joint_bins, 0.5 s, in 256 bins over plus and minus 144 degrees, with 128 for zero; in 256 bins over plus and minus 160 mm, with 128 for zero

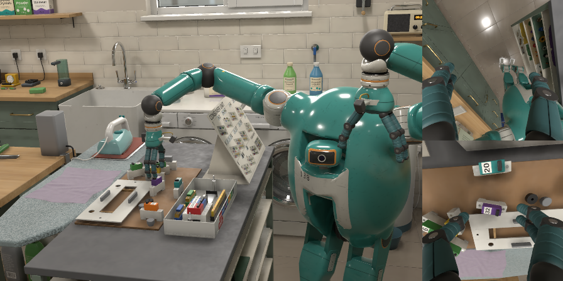R joints 72 108 -73 100 106 -78 -21, 360 -530 992, 0 1 -100, 87 49 1, 85, tips 0 -51 145, 12 50 147, -12 51 147. L joints 119 81 -72 92 -62 114 -46, 406 305 1249, 0 0 -100, 0 -100 0, 126, tips 0 75 145, 12 -74 147, -12 -74 147. Torso joints 481. Base. Camera 1467 837 1647, -68 -67 -30, -69 72 -5

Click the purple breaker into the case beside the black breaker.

126 127 127 129 127 132 129 118 128 138 128 128 116 128 128 116 128 128 128 128 128 128 128 128 255 128 128 128 128 128 128 128 128 128 128 128 128 128
